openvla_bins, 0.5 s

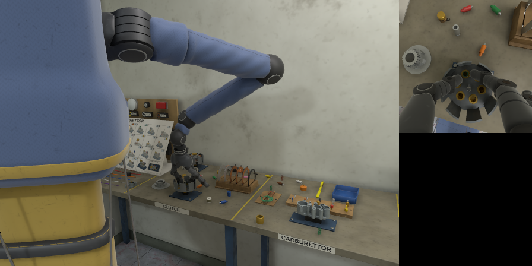R -76 242 1472, 8 84 54, 93 12 -34, 68, tips 0 -19 176, 15 18 179, -15 126 155. Base. Camera 632, -4 -97 -22

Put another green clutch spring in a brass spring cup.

141 81 104 127 130 129 117 128 127 128 128 128 128 128 128 128 128 128 128
